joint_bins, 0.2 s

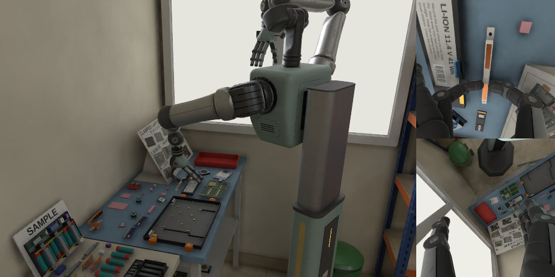R joints 0 147 60 121 -84 73 70, 292 -180 603, 0 0 -100, 0 100 0, 126, tips 0 -75 145, 23 74 147, 0 74 147, -23 74 147. L joints 72 16 -98 60 -71 -3 -15, 564 108 8, -9 -5 -99, 86 50 -10, 6, tips 0 13 129, 23 -102 129, 0 -10 131, -23 -102 129. Torso joints 816. Base. Camera -615 1117 790, 66 -67 -34, -71 -70 0

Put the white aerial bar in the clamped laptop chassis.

128 128 128 128 128 128 128 255 128 128 128 128 128 128 128 128 128 128 128 128 128 128 128 128 128 128 128 0 128 125 128 128 128 128 128 130 128 128 128 128 128 128 128 128
